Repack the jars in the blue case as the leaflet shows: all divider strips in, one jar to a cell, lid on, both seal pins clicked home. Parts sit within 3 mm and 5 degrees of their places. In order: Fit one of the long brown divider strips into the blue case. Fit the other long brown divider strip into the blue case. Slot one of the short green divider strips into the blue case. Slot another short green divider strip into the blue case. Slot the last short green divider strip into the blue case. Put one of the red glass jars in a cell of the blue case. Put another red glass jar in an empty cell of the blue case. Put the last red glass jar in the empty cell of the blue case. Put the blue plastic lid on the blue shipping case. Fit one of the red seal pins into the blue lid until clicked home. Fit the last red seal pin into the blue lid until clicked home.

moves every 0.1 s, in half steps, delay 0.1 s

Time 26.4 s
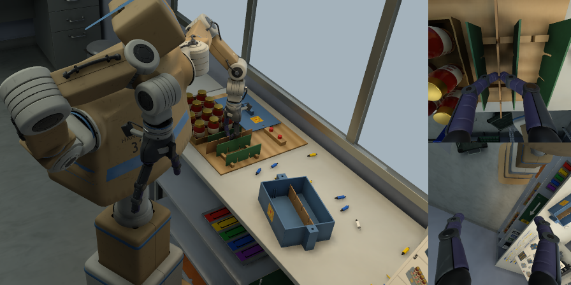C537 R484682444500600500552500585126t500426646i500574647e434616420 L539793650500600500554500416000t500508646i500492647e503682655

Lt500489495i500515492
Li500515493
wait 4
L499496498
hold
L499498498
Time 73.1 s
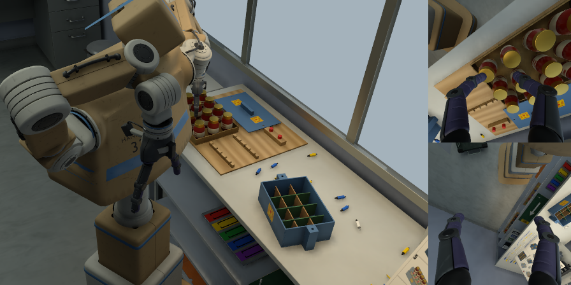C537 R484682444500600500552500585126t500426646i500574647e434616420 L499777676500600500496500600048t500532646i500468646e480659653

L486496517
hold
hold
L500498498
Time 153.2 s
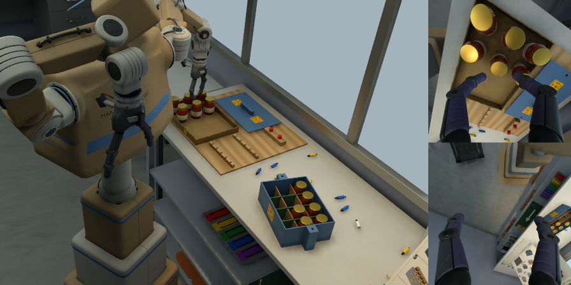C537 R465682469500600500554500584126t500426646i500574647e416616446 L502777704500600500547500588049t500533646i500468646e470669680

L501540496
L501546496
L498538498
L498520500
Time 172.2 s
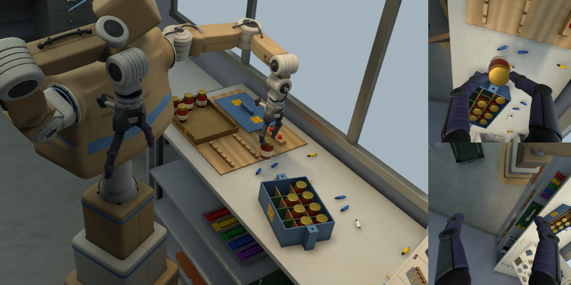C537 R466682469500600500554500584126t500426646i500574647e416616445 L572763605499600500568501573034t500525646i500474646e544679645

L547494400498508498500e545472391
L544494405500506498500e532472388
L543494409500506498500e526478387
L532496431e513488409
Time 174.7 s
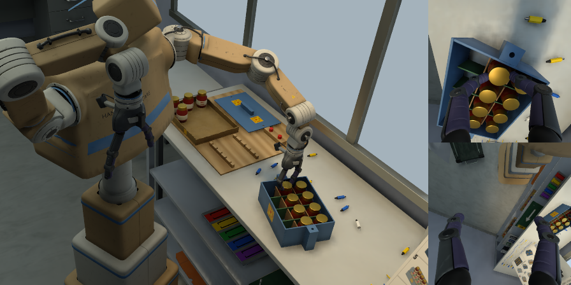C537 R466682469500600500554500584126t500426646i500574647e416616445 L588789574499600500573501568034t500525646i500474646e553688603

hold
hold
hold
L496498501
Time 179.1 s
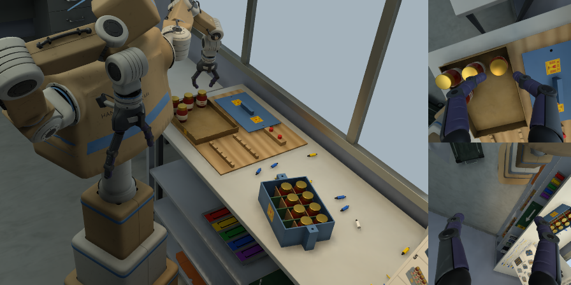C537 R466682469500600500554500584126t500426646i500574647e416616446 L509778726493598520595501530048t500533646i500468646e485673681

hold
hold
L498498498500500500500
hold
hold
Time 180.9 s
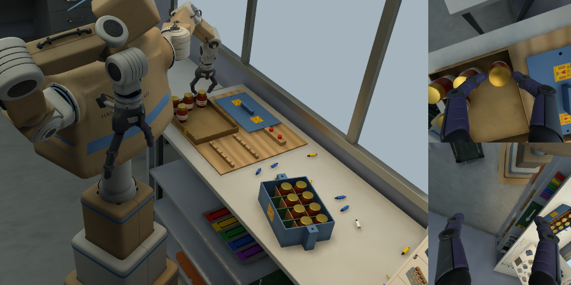C537 R466682469500600500554500584126t500426646i500574647e416616446 L508787727494598521595500530042t500529646i500471646e487680680

Lt500495500i500504500
Lt500495500i500504500
Li500499500
Li500505499
Lt500492497i500515496
Lt500486495i500525492
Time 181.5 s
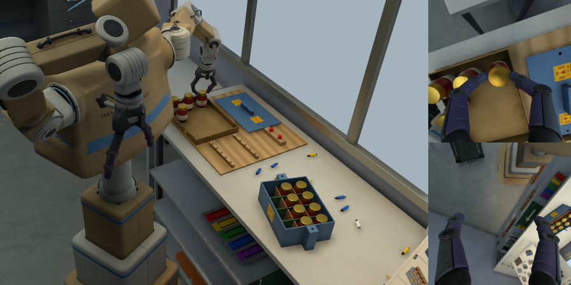C537 R466682469500600500554500584126t500426646i500574647e416616446 L508787727494598521595500530036t500525646i500473646e487680680

Lt500485494i500525491
Lt500483494i500525491
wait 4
L499496496
hold
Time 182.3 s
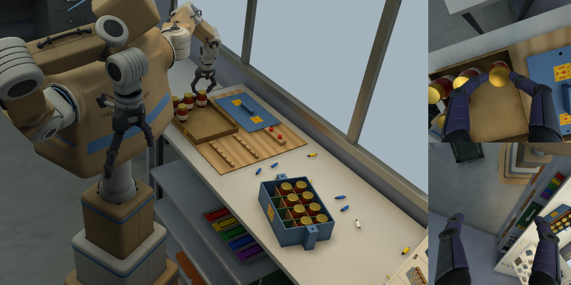C537 R466682469500600500554500584126t500426646i500574647e416616446 L508787727494598521595500530034t500524645i500474646e487680680

hold
hold
L496462499
L497426497
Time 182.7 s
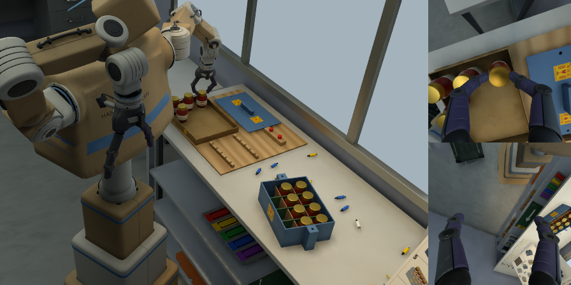C537 R466682469500600500554500584126t500426646i500574647e416616446 L508785727494598521595500530034t500524646i500474646e487678680

L501402488e475430501
L508398475500502500500e472432498
L517416453500514500500
L524446432498526500500
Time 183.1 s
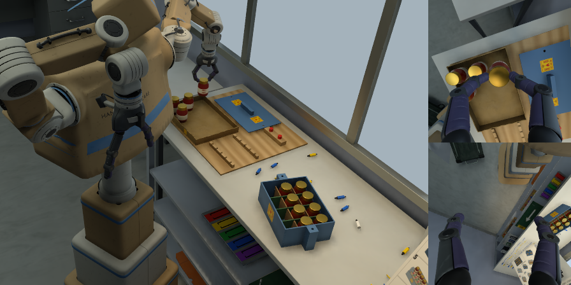C537 R465682469500600500554500584126t500426646i500574647e416616446 L509767723494597522596500528034t500524645i500474646e482667680

L530474412498534500500
L535488401498536500500
L536494393498536500500e500490498
L537496391498536500500e510500500
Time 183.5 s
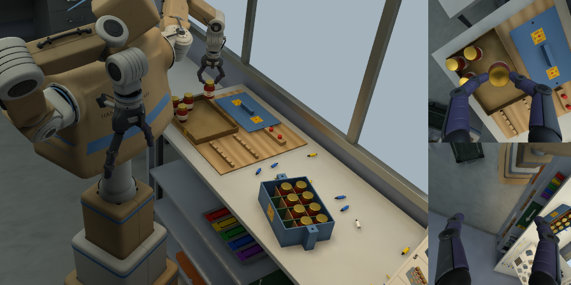C537 R466682469500600500554500584126t500426646i500574647e416616446 L517763705499597522600500504034t500524645i500474646e478658679

L536498393498534500500e518504502
L538498396498534498500
L539496392498536498500
L536496393498536500500
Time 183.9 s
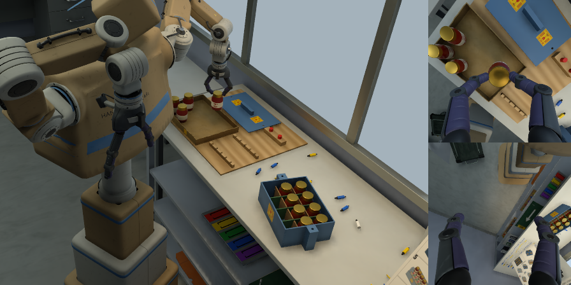C537 R466682469500600500554500584126t500426646i500574647e416616445 L526763680506597521597499476034t500524645i500474646e483658679

L537496391498536500500
L536496393498536500500e569524495
L536496395498534500500
L538498396498534500500
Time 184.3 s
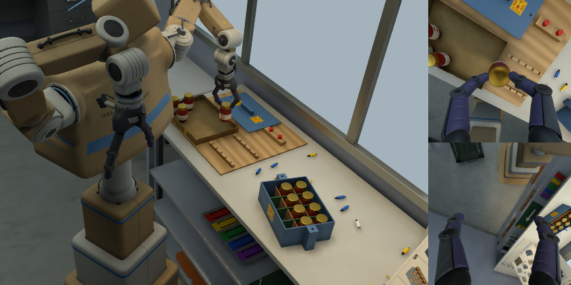C537 R466682469500600500554500584126t500426646i500574647e416616445 L534762661511598519589499454034t500524645i500474646e494661679

L536498397498534500500
L536496393498536500500
L536496395498536498500
L536496397500534498500
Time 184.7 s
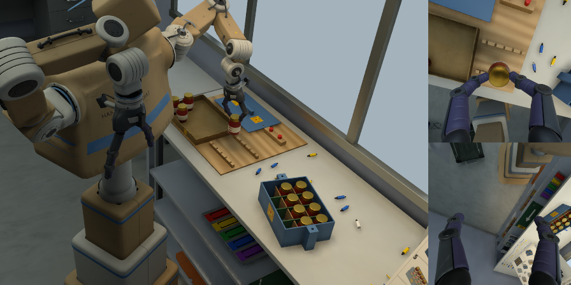C537 R466682469500600500554500584126t500426646i500574647e416616445 L543763636516598514573497431034t500524645i500474646e518671671

L526496420500526500500
L517496444500520500500
L512498458498516500500
L512496458498514500500e535510471
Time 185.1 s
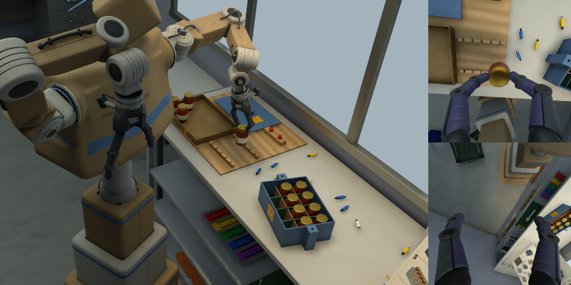C537 R466682469500600500554500584126t500426646i500574647e416616446 L548763623518598511560497420034t500524645i500474646e529677663

Re503500503 L515494454500514498500e539498462
L526494432500522498500e556496445
L532496411500530500500e564492426
L534496395498536500500e563486414
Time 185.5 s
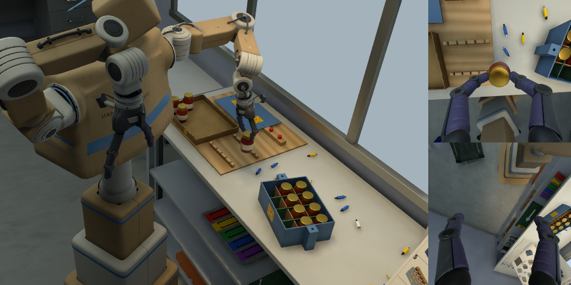C537 R466682469500600500554500584126t500426646i500574647e416616446 L553763612520598508550497414034t500524645i500474646e536677656

L536494395498536500500e557472412
L536494395498536500500e547468408
L538494396498536498500e538478412
L536496395498536498500e529486416
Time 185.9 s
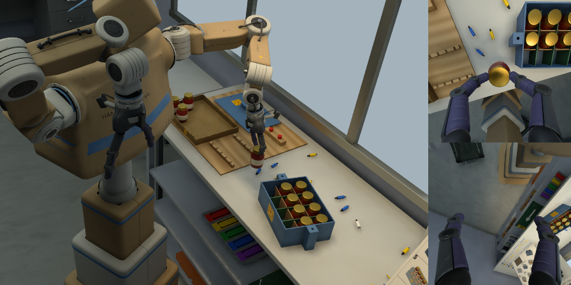C537 R466682469500600500554500584126t500426646i500574647e416616446 L561763590521598502526497404034t500524645i500474646e548672638

L536496395496536499500
L536494395496536499500
L536494397498534500500
L536494395498534500500
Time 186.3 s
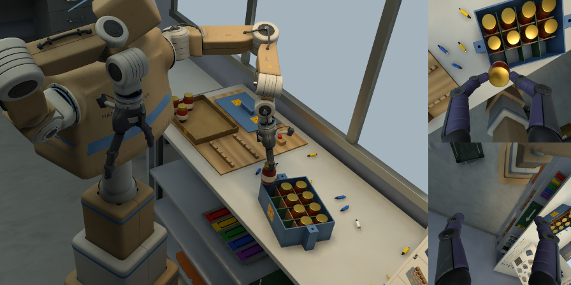C537 R466682469500600500554500584126t500426646i500574647e416616446 L571763565521598495498496400034t500524645i500474646e554670616

L538496396498536500500
L538496398496536499500
L535496399496534499500
L533496407498532498500
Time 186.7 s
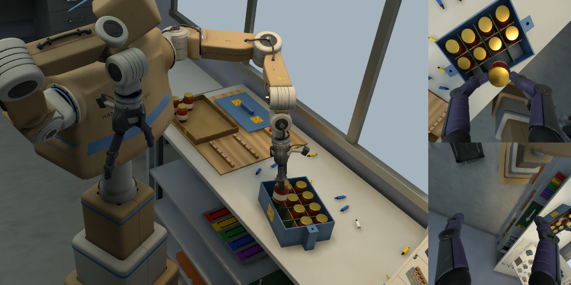C537 R466682469500600500554500584126t500426646i500574647e416616446 L579763543518598489472495404034t500524645i500474646e554671598

L530496414498530498500
L522496437496522499500
L512496464498512500500
L505496485498506498500
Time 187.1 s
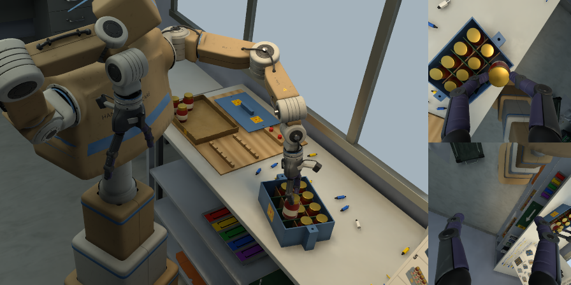C537 R466682468500600500554500584126t500426646i500574647e416616446 L584763530516598486458494410034t500524645i500474646e552672586

hold
hold
hold
hold
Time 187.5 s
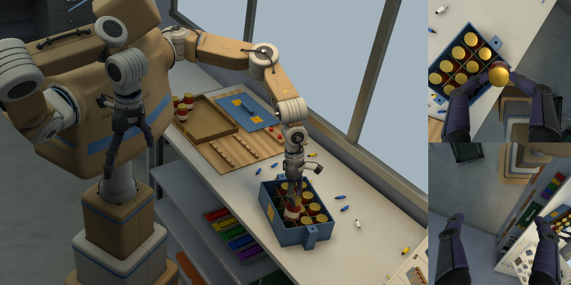C537 R466682469500600500554500584126t500426646i500574647e415616446 L585763528517598485456494410034t500524645i500474646e551673584

hold
L497496503
L497496505
L499496506
hold
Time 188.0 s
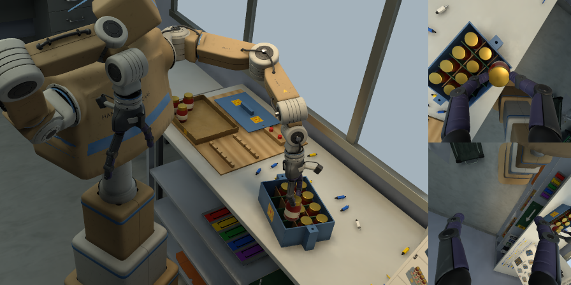C537 R466682469500600500554500584126t500426646i500574647e416616446 L585763529517597485456494410034t500524645i500474646e551673584

hold
hold
L498526500
L498554500
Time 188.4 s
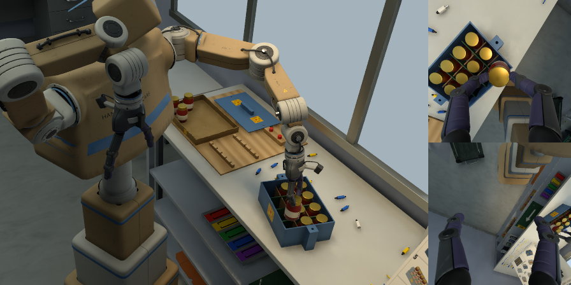C537 R466682469500600500554500584126t500426646i500574647e416616446 L585765529517598485456494410034t500524645i500474646e551674584

L498566500
L498560502
L497560503
L496562501
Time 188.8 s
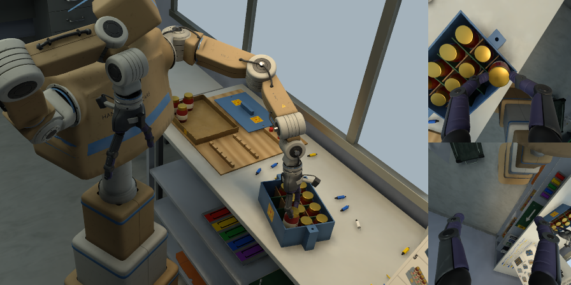C537 R466682469500600500554500584126t500426646i500574647e416616446 L585777529516598486456494410034t500524645i500474646e550681581

L496554501
L496540501
L498518502
L497504503
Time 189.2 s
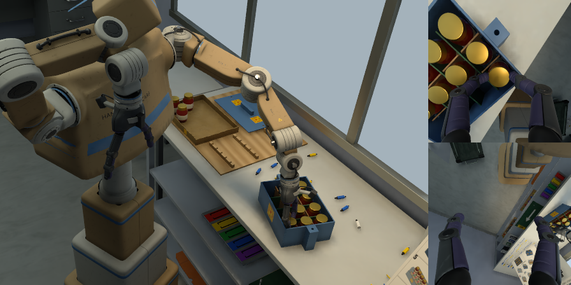C537 R466682469500600500554500584126t500426646i500574647e415616446 L585788528516598486456494410034t500524645i500474646e546689577

hold
L497496503
L498496502
L498498502
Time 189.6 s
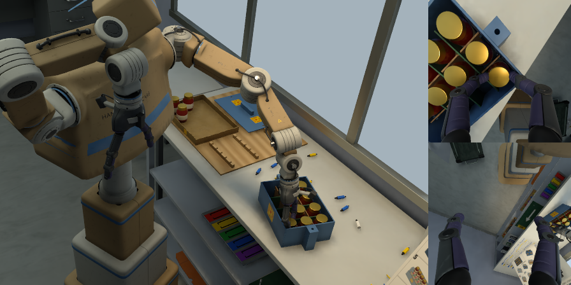C537 R466682469500600500554500584126t500426646i500574647e416616446 L585788528517598485456494410034t500524645i500474646e546690577

L500502502t500488496i500519494
Lt500496499i500507499
Lt500501500i500499500
Lt500503500i500497500
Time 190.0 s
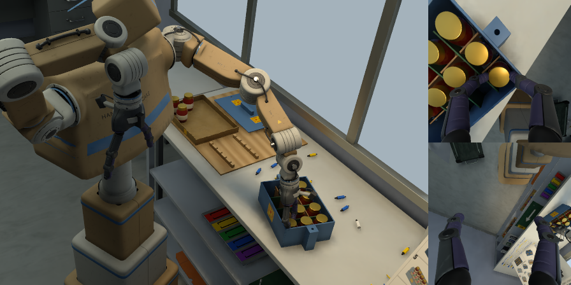C537 R465682469500600500554500584126t500426646i500574647e416616446 L585789528517597485456494410035t500525646i500473646e546691577

Lt500503500i500497500
hold
Lt500503500
hold
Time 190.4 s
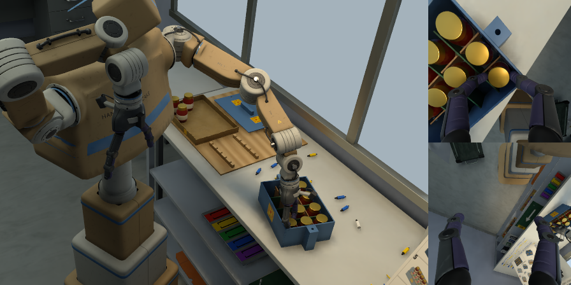C537 R466682469500600500554500584126t500426646i500574647e416616446 L586789529517597485456494410039t500526645i500471646e546691577

L495492503t500504501
L495464505
L493436515502498500500t500508501i500497500
L479438538502488502500t500508501
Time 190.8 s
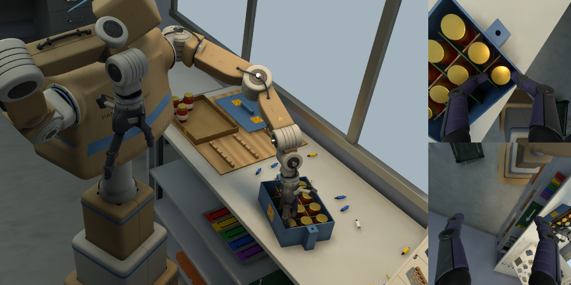C537 R466682469500600500554500584126t500426646i500574647e416616446 L585783530517598486456494410043t500530646i500470646e549686580

L465458566502476502500t500503500
L458478587502468502500
L453490598503466505500
L450496602503464505500
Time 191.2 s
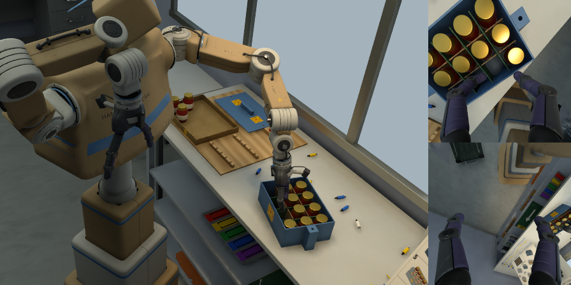C537 R466682469500600500554500584126t500426646i500574647e415616446 L577777545518598490475495403049t500534646i500468646e554681598

L447498605503462505500
L447498605503464505500
L448498601501464504500
L447498605501464504500
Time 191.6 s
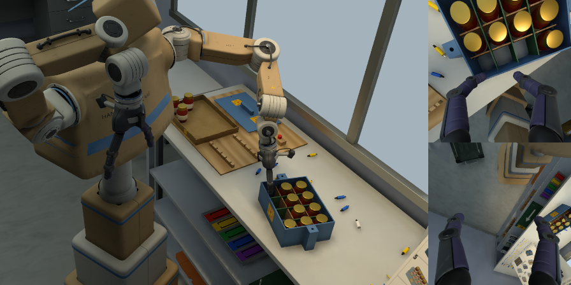C537 R466682469500600500554500584126t500426646i500574647e416616446 L568777564518598495498495400049t500533646i500468646e554681611

L448498601503464505500
L448498601503464505500
L450498602501464504500
L448498603501464506500
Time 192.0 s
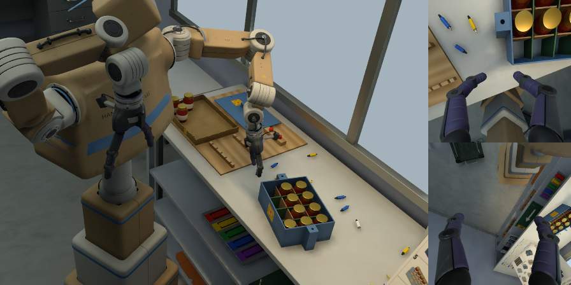C537 R466682469500600500554500584126t500426646i500574647e416616446 L558777585516599500524496403049t500533646i500468646e551681629

L448498601501464506500
L448498601501464504500
L448498601501464504500
L449498599499466504500
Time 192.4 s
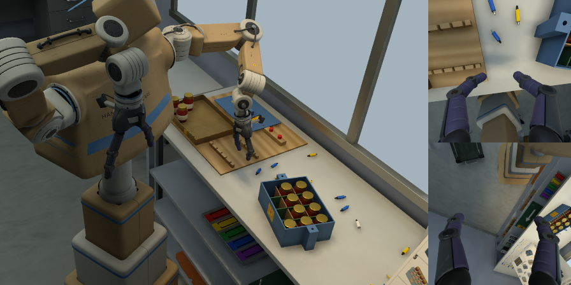C537 R466682469500600500554500584126t500426646i500574647e416616446 L546777609512599503551497414049t500533646i500468646e539680652

L448498601499464504500
L448498601499466504500
L450498602499464504500
L448498601500464502500e391476563
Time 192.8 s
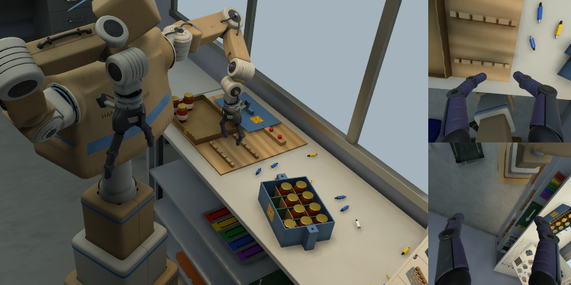C537 R466682469500600500554500584126t500426646i500574647e416616446 L537777628509599505569497427049t500533646i500468646e525677666

L448496601500464502500e385478556
L449496597497466503500e385478544
L450498602497464503500e388480532
L450498602500464502500e395480519
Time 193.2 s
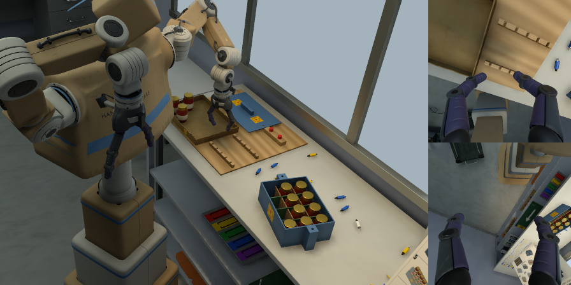C537 R466682469500600500554500584126t500426646i500574647e416616446 L525777652505600505587498451049t500533646i500468646e496671679

L451496600500466502500
L448496601498464502500
L448498601498464502500
L448498601498464502500e437488496
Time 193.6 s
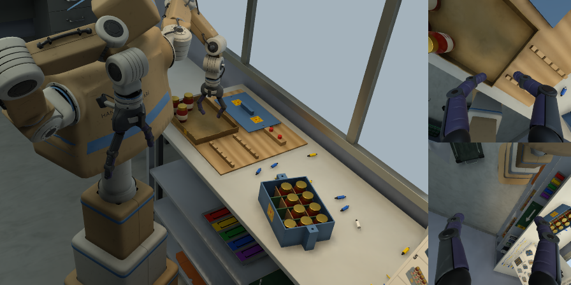C537 R466682469500600500554500584126t500426646i500574647e416616445 L516777670502600505596499471049t500533646i500468646e482668680

L448496603498466502500e450496495
L451496600498466500500e460498495
L448496603498464500500e474502496
L448498601498464502500e486508499
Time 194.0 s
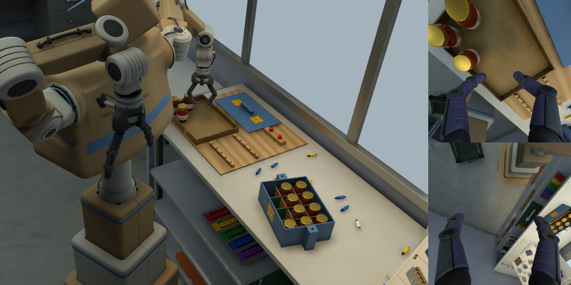C537 R466682469500600500554500584126t500426646i500574647e416616446 L505777694501600502600499500049t500533646i500468646e470666679

L451498600498464502500
L454496592500468500500
L459496583500470500500
L468496560500478500500
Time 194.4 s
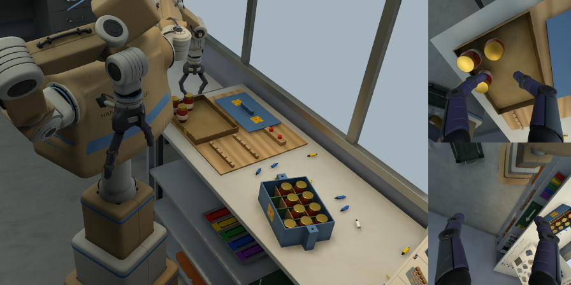C537 R466682469500600500554500584126t500426646i500574647e416616445 L496777711500600500598500521049t500533646i500468646e470669679

L481496539500486500500
L490496518
hold
hold
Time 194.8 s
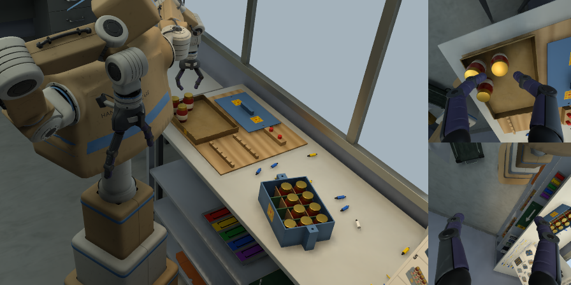C537 R466682469500600500554500584126t500426646i500574647e416616445 L492777719500600500596500530049t500533646i500468646e472671680

hold
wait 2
L498498498
L499498496
hold
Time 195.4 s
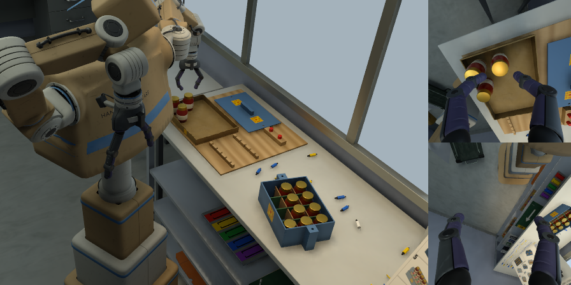C537 R466682469500600500554500584126t500426646i500574647e416616445 L492777718500600500596500529049t500533646i500468646e472671680

hold
hold
L500518500
L502538500
L502544498
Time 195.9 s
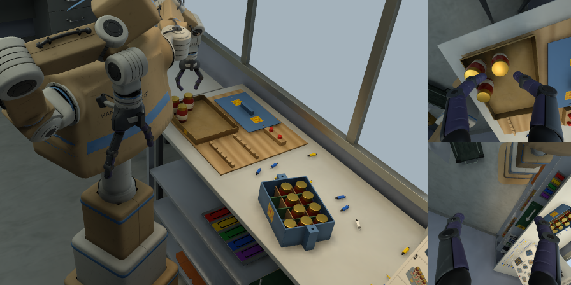C537 R465682469500600500554500584126t500426646i500574647e416616445 L493780718500600500596500529049t500533646i500468646e473675680

L500536498
L498518500
hold
hold
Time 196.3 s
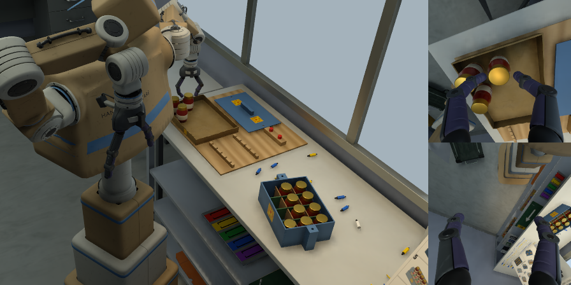C537 R466682469500600500554500584126t500426646i500574647e416616445 L493787719500600500596500530049t500533646i500468646e475679680

Lt500495500i500505500
hold
L498498498t500495500
Lt500495500i500505500
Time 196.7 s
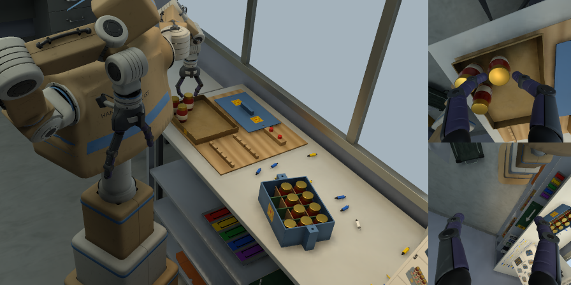C537 R466682469500600500554500584126t500426646i500574647e416616445 L493787719500600500596500529041t500529646i500472646e475679680

Lt500495500i500505500
Lt500495500i500500501
Lt500497499i500505499
Lt500491497i500515495
Lt500486495i500525491
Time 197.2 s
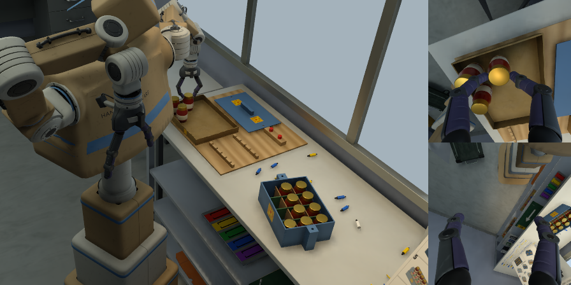C537 R466682469500600500554500584126t500426646i500574647e416616445 L493787718500600500596500529035t500525646i500474646e475679680

Lt500484494i500525491
Lt500483494i500525491
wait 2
L498460500
L498422498
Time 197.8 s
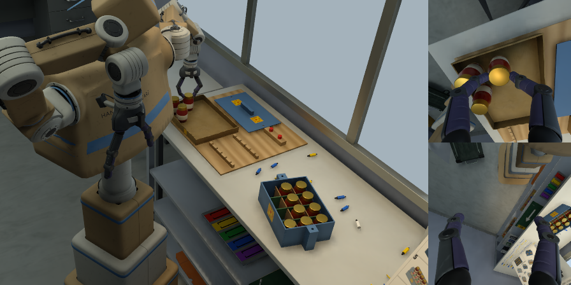C537 R466682469500600500554500584126t500426646i500574647e416616445 L493785719500600500596500529034t500525646i500475646e474677680

L503400486e470422495
L511396472500498500500e472422489
L525418444498490500500e472438488
L539448417498482500500e476460488
